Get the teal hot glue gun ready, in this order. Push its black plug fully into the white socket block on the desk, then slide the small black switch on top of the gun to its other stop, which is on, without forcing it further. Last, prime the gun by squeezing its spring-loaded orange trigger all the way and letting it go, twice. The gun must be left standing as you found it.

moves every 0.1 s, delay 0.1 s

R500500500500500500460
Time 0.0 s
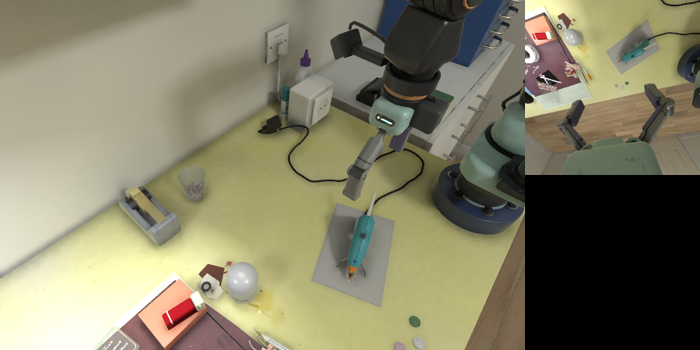C548 R534568312500600500568500573092e593507344

R499508505500502500460
R497522513500505500460
R495537526500511500460
R493549538500516500500
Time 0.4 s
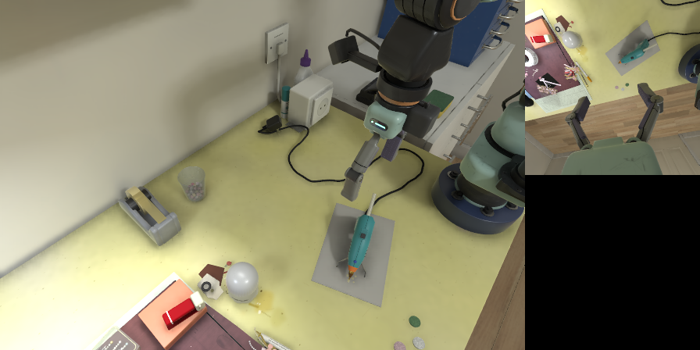C548 R533572314500600500570500571069e592507344

R491552550500523500500
R489552558500528500500
R488547564500535500500
R488542567500542501500
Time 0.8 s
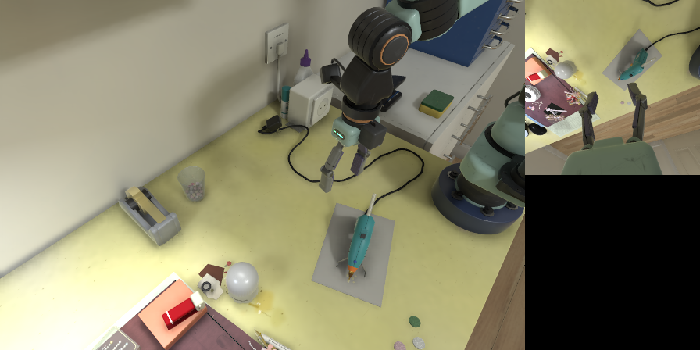C548 R530589330500600500586500550050e589508347

R487537570500548501500
R487532572500553501500
R487529572500556501500
R487525572500557501500
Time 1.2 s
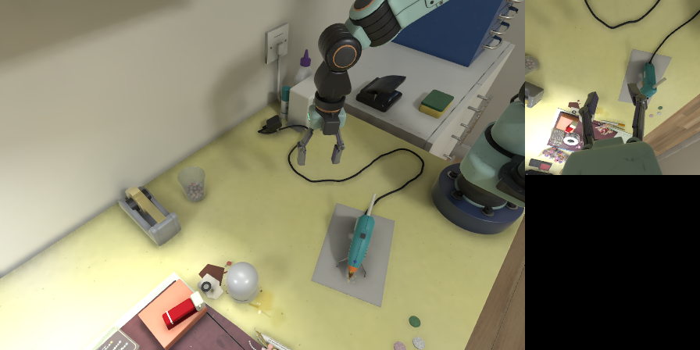C548 R526601353500600500600500498050e582511354

R486522572500558501500e479515527
R486520573500558501500
R486519574500557503500
R486519576499554504500
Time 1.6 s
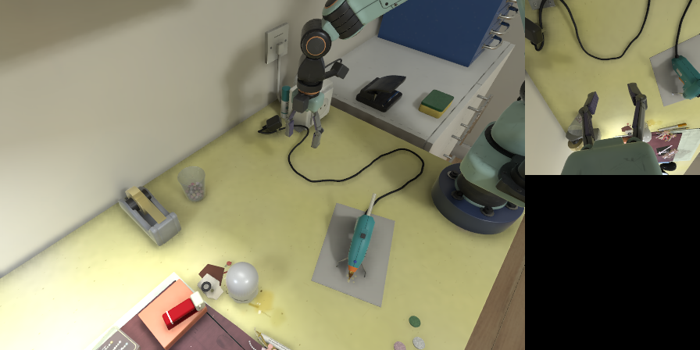C548 R521609377499600500577501436050e575516364

R485519577499549506500
R484519577499544507500
R484520573499536508500
R484522567499529509500
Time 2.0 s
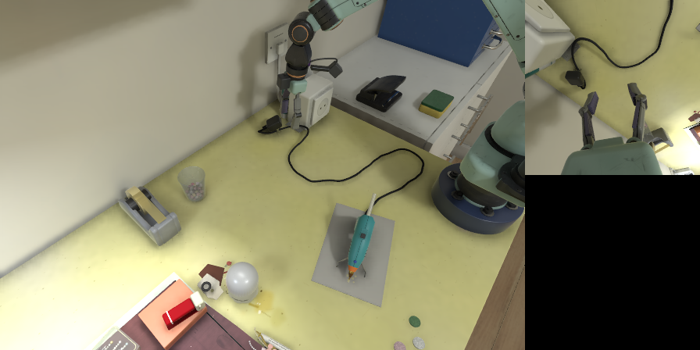C548 R516615403493600501531503405050e570524377

R486522555500519508500
R489521542500510506500
R492516526
hold
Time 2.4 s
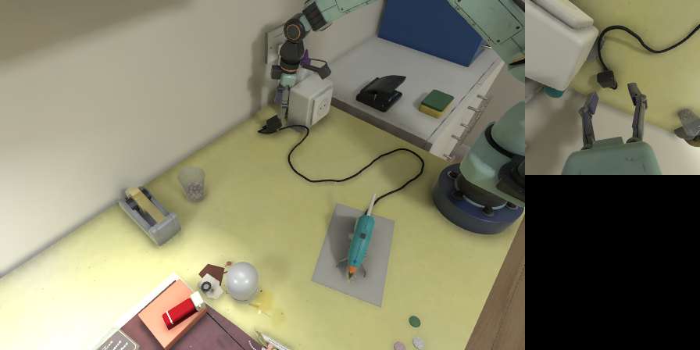C548 R512622420485599502510504401050e567533389

hold
hold
hold
R497510500
R495520500
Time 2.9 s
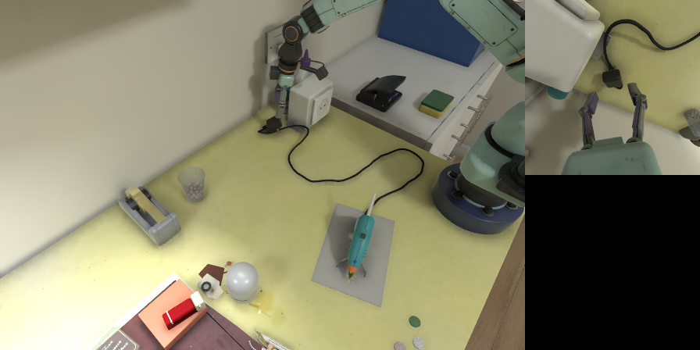C548 R511624423484599503510504401050e566536391

R494527500
R494527500
R495524500
R496520500
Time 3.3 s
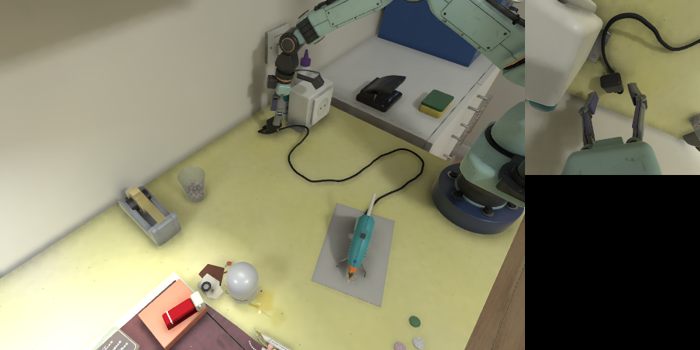C548 R510631423485599503510504401050e564541393

R498513500
hold
hold
hold
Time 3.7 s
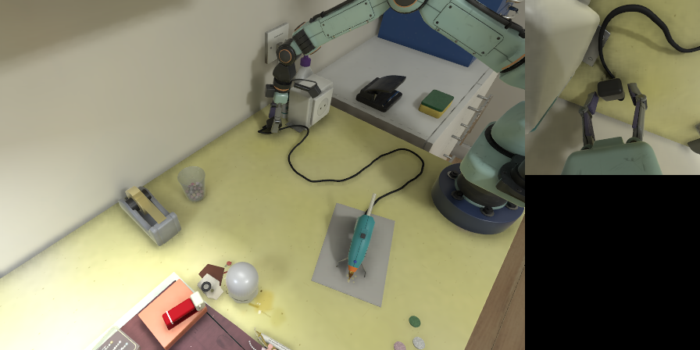C548 R509636423484599503510504401051e562545394

R500500500500500501475
hold
hold
hold
hold
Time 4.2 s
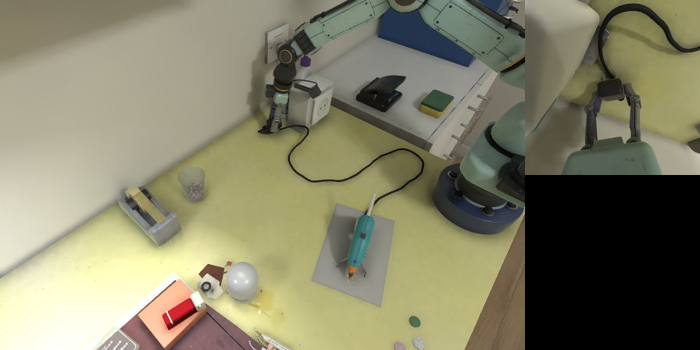C548 R509637423484599503510504401036e562545394

hold
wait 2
R500485500
R502469497500499499500
R510457484502492498500e511463481
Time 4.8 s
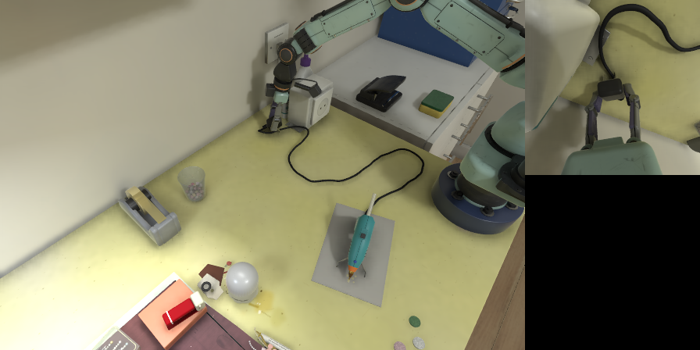C548 R509634423483599503510504401036e563544394

R521456469503482497500e515453470
R529466464506467497500e516454465
R533478468508455497500e515462467
R532490476510447497500
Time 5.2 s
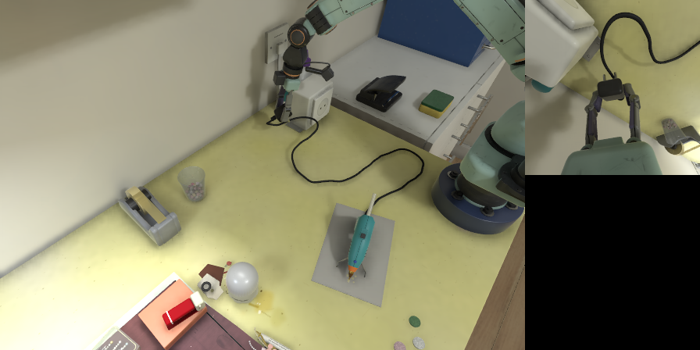C548 R515621414485599504533509406036e567531386

R529496483512443498500
R526500488513443499500
R524502492515443499500
R523504495517444500500
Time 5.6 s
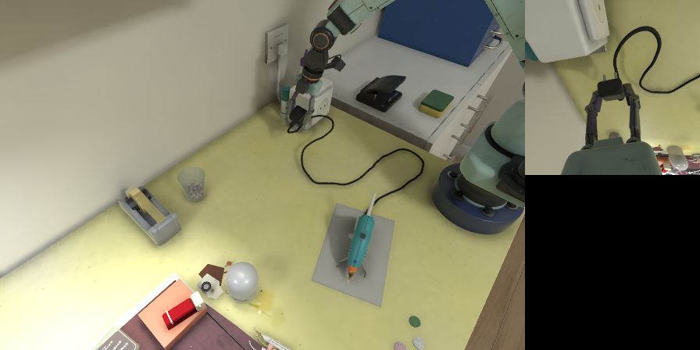C548 R525620408483598508582518446036e571522377

R522505497519446500500
R522507499521448501500
R522507500524450502500
R523508503527454503500e500497487
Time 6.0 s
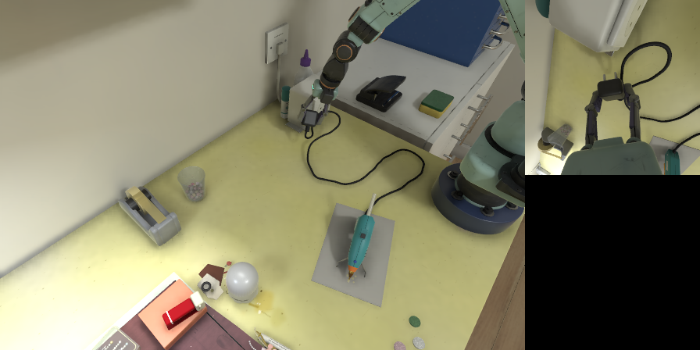C548 R532622407475595516597524508036e573519372

R524508506530458504500
R525510510532464505500
R526511514534469507500
R528512521533475509500
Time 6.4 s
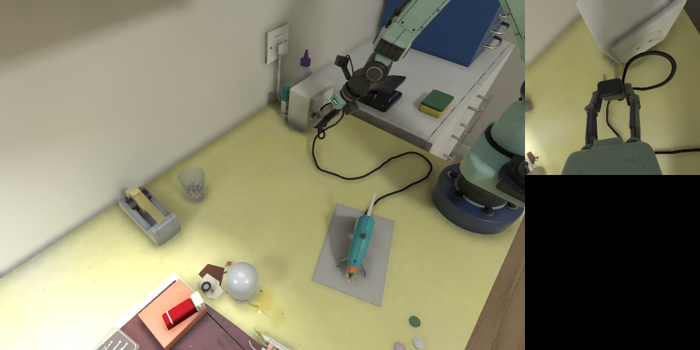C548 R539624409462587530583518553036e572519369

R530511527531481510500
R527510530524489510500
R522507529516495508500
R514504521
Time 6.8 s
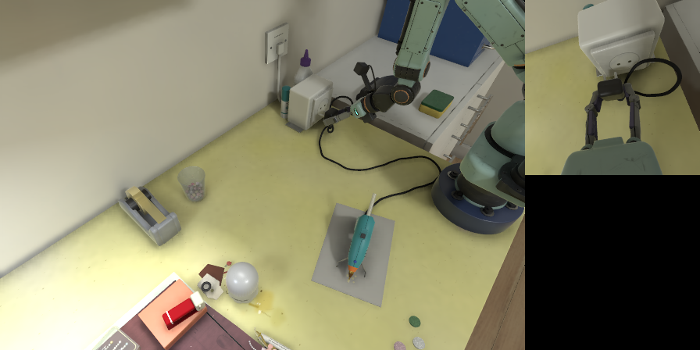C548 R548629416444569546566503575036e565529378

R507501512504500503500
hold
R500500501
hold
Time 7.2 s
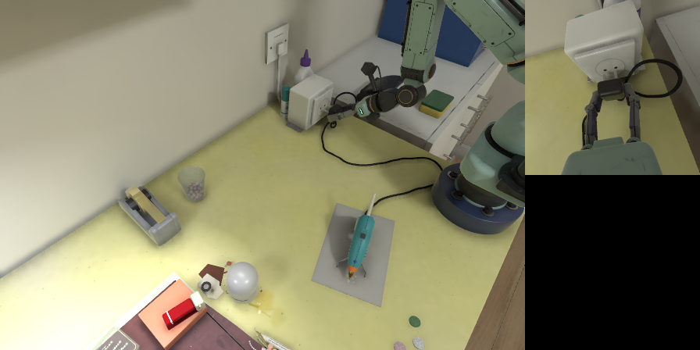C548 R552630421441563550565501576036e567533390

hold
R499500501
R499500503500500499500
R498500505500499498500
R497499506
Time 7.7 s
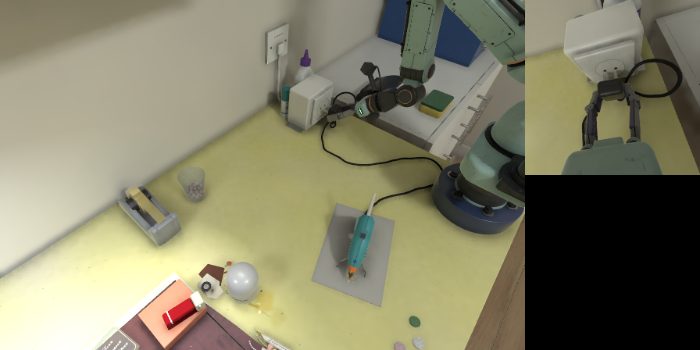C548 R551630422441563550565500576036e567534390

R495499506
R494499506
R495500505
hold
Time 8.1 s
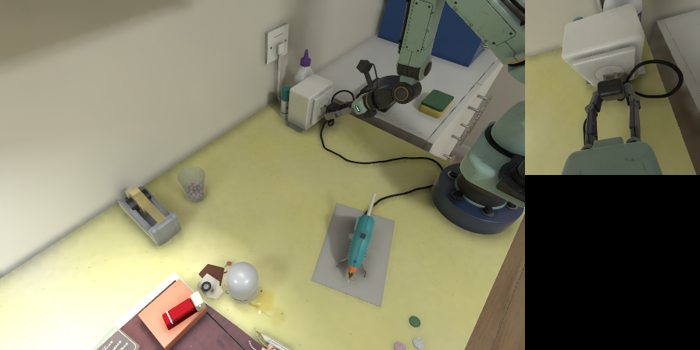C548 R550630424441564549564500577036e567533389

R497499502
hold
hold
R499499501501500501500
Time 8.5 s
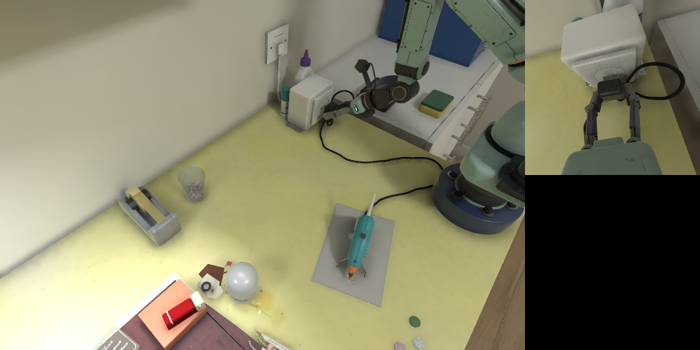C548 R549630424442564549564500577036e567533388

hold
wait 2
R498499502
R497499503
R495499505
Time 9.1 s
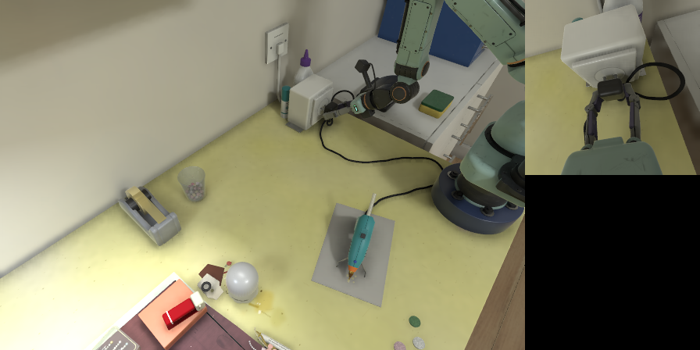C548 R549630425441564550564500577036e567533389

R494499506
R493499507
R493499506
R493499506
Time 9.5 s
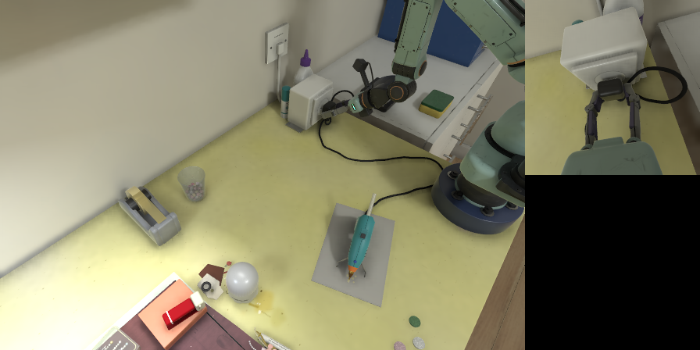C548 R548630426441564550564500577036e567533388

R491499508
R490499509
R489499510
R488499510
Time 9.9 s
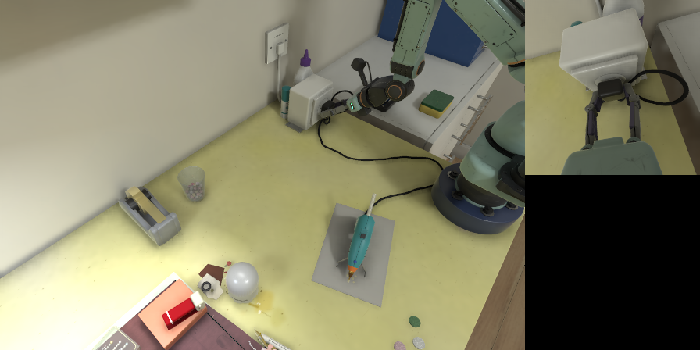C548 R547630426442565549565500576036e567533388

R489499509
hold
R490500509
hold
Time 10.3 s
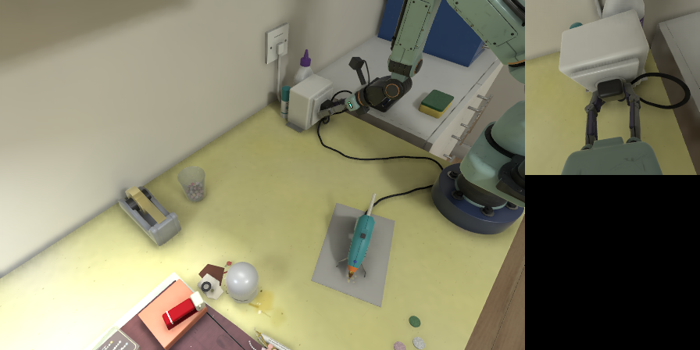C548 R547630427443565549565500576036e567532387

hold
R500500500500500500500
hold
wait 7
R500500500500500500517
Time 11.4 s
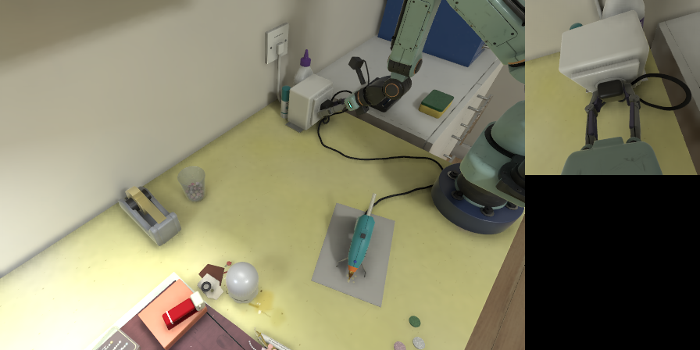C548 R546630427442565549565500576035e567532387

hold
hold
hold
hold
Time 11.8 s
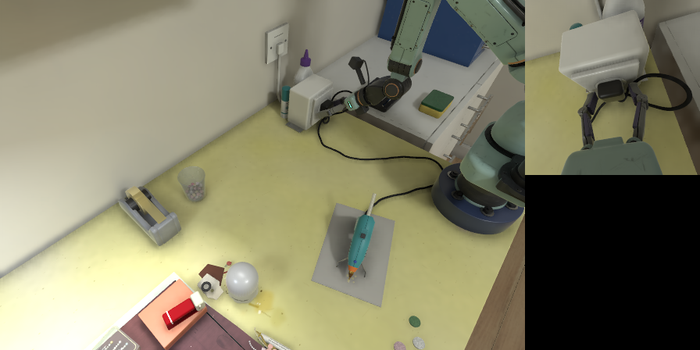C548 R546630427442565549565500576053e567532387

hold
R505492495495499493500
R510484489489499485500
R514474479486499479500
R514469468487499476500
R509469452492499474500
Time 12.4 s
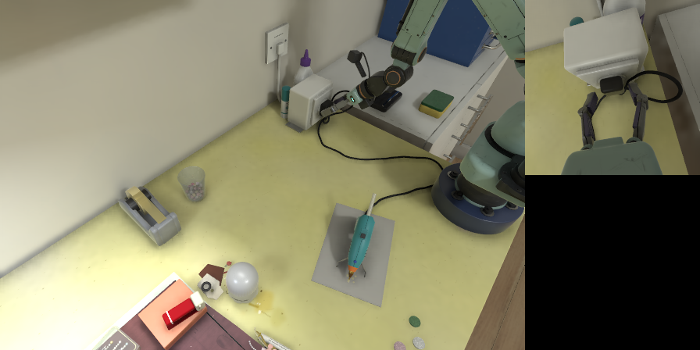C548 R549626424451576542564499577053e572523382

R503472438496499473500
R497477428500498472500
R494480424501498471500
R492483422501497472500
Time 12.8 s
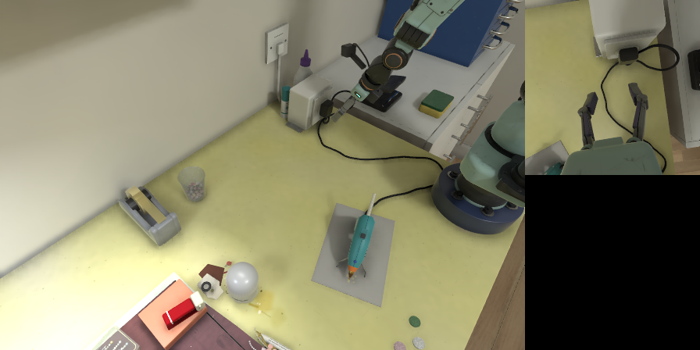C548 R550616406475590535560486579053e583511364

R491485420500496474500
R491488419500495478500
R491490419500494481500
R491493419499494485500
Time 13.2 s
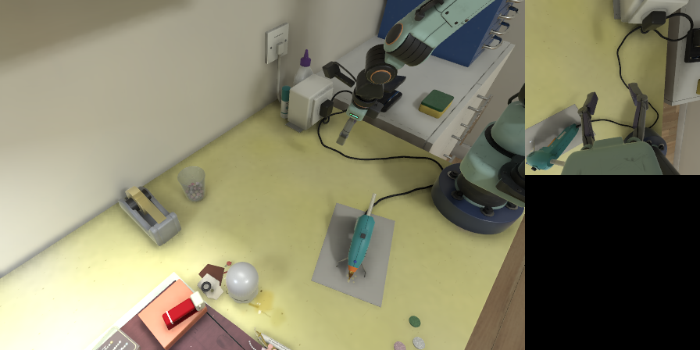C548 R547611380501594535550469581053e585510352

R492496419499494488500
R494498419499494492500
R496501420499494495500
R500506425499495497500
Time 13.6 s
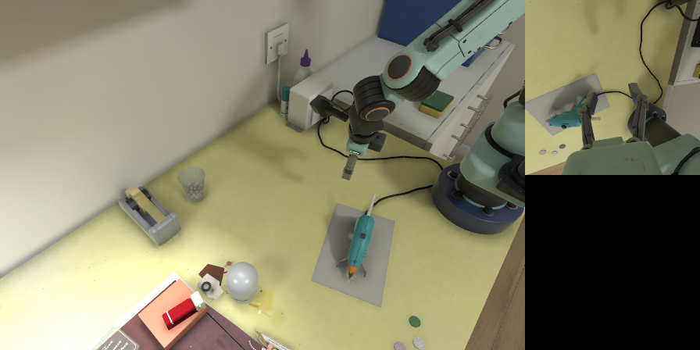C548 R545609357512593535540463584053e583513342

R504510433499496498500
R509514449499497499500
R512515465
R510511481
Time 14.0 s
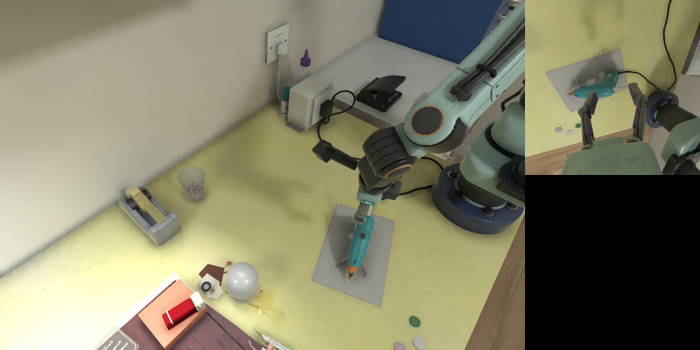C548 R545612331514593535534462586053e581517334

hold
hold
R500501500
hold
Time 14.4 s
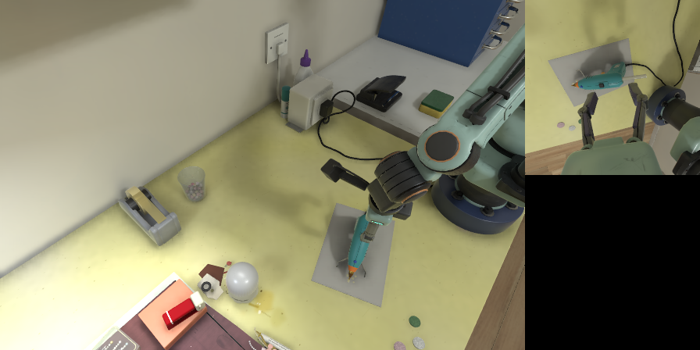C548 R547614326514593535533463587053e580519332

hold
hold
R500507502500502500500
R501513503500503500500
R501516504500503500500
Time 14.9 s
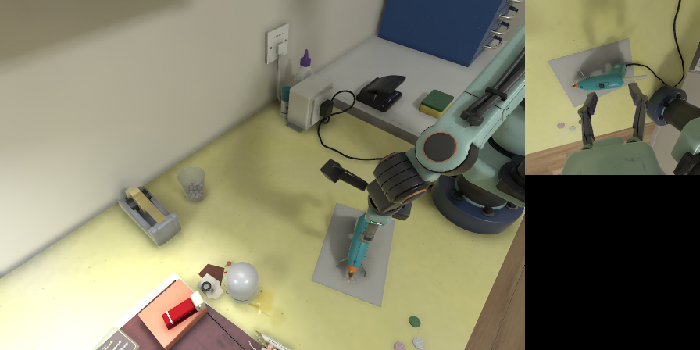C548 R547616327514593535534463586053e580519332

R502515504500503500500
R502513504
R502511503
R501508502
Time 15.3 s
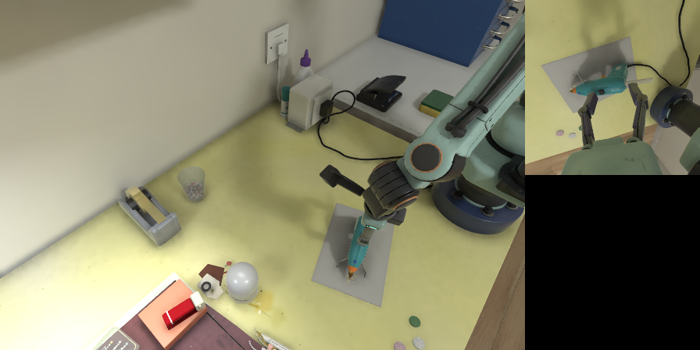C548 R548621328515593534537463585053e577521331

R500504501
hold
hold
R500499501500499500483
R500498501501499500500
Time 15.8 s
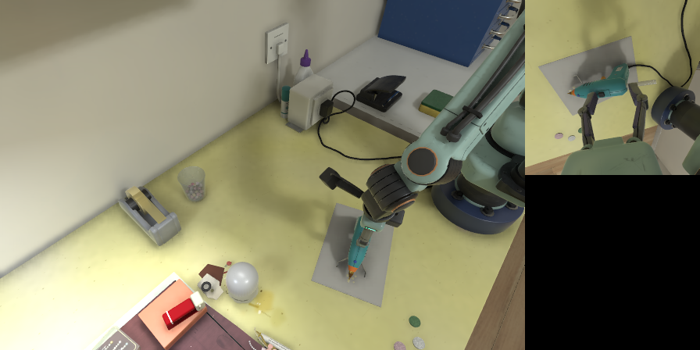C548 R548622328515593534537463585053e576522331

R501498501502499500500
R501498501502500499500
hold
hold
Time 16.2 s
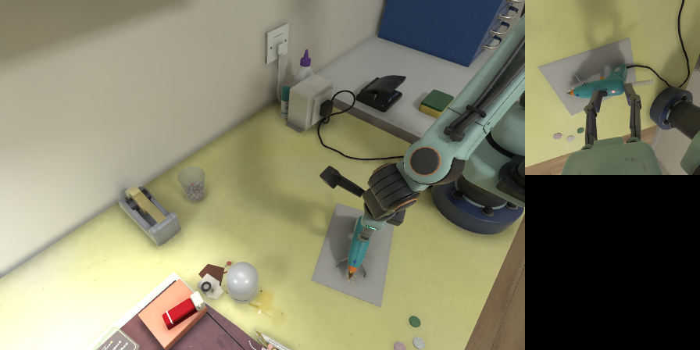C548 R548621329515592536536461585037e577522331

hold
hold
Re494502507
Re488503514
Re484505519
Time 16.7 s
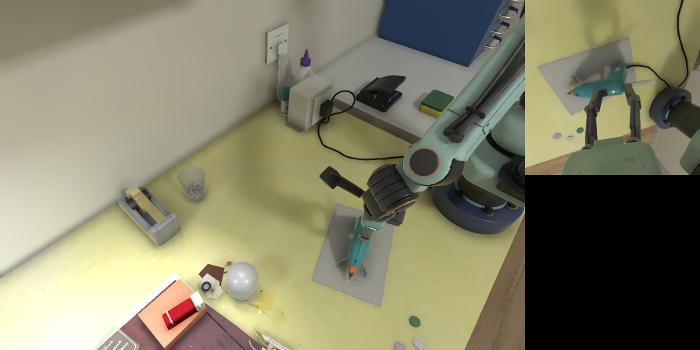C548 R548621329515592536536461585037e576522331

Re483506520
Re482508521
Re482510521
Re481512521
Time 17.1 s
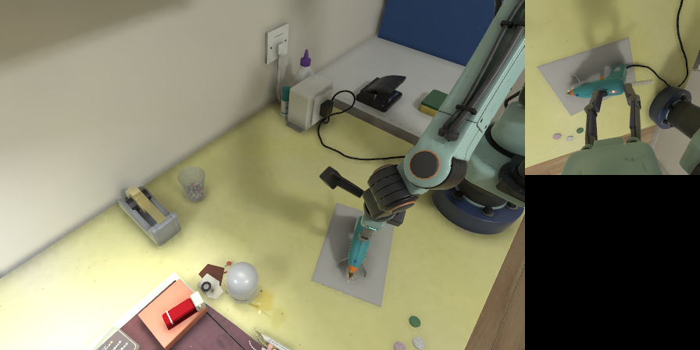C548 R548621329515592536536461585037e571523338

Re481514521
R500500501500500500530e482515520
Re487511514
R500498499501500501500
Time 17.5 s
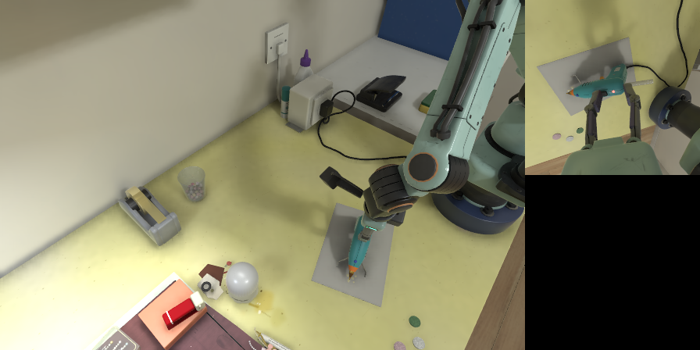C548 R548621329515592536536461585037e565527344

R504493495504497506500
R509489491507493511500
R514492491510490515500
R517498492512489516500
